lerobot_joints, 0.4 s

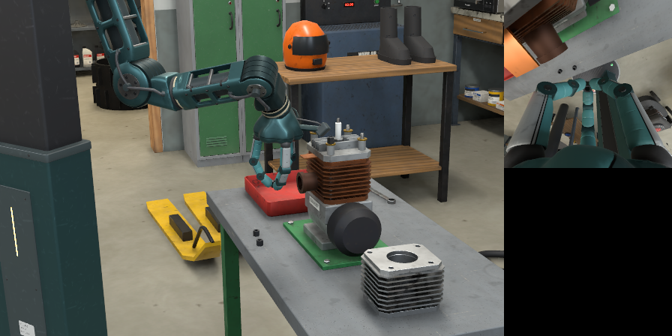R joints 79 11 92 39 -94 113, 222 -340 168, 0 9 -100, -100 7 0, 8, tips 0 -13 150, 10 6 152, -11 6 151. Torso joints 828. Base. Camera -1030 -1163 664, 78 55 -30, 57 -82 -3
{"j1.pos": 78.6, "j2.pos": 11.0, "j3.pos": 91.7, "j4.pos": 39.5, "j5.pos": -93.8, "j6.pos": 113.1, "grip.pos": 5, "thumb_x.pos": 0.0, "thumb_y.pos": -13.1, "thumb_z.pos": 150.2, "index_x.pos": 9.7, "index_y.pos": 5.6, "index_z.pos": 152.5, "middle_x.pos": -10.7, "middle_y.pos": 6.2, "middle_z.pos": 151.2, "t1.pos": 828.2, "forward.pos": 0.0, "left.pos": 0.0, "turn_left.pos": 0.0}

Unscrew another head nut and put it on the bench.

{"j1.pos": 79.8, "j2.pos": 6.1, "j3.pos": 77.2, "j4.pos": 40.1, "j5.pos": -75.4, "j6.pos": 99.7, "grip.pos": 0, "thumb_x.pos": 0.0, "thumb_y.pos": -6.4, "thumb_z.pos": 147.1, "index_x.pos": -5.9, "index_y.pos": -3.0, "index_z.pos": 143.1, "middle_x.pos": 2.9, "middle_y.pos": -1.6, "middle_z.pos": 142.7, "t1.pos": 828.2, "forward.pos": 0.0, "left.pos": 0.0, "turn_left.pos": 0.0}
